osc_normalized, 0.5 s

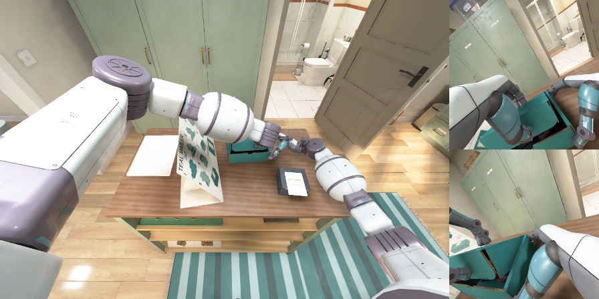R 741 -228 886, -7 86 -50, 100 7 -1, 119, tips 22 -21 147, 29 143 145, 5 142 148. L 707 -150 977, 25 3 -97, -96 -11 -25, 54, tips 21 -21 153, 30 -95 154, 5 -96 155. Base. Head 0 47. Camera 110 0 1546, 68 0 -73, 0 -100 0

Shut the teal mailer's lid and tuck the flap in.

[0.000, 0.000, 0.000, 0.000, 0.000, 0.000, -1.00, -0.007, 0.003, 0.003, 0.000, 0.000, 0.000, 0.008, -0.001, 0.001, -0.042, 0.000, -0.091, 0.000, 0.049, -0.002, 0.31, 0.000, 0.000, 0.000, 0.000, 0.000, 0.000, 0.000, 0.000, 0.000, 0.000, 0.000, 0.000, 0.000, 0.000]
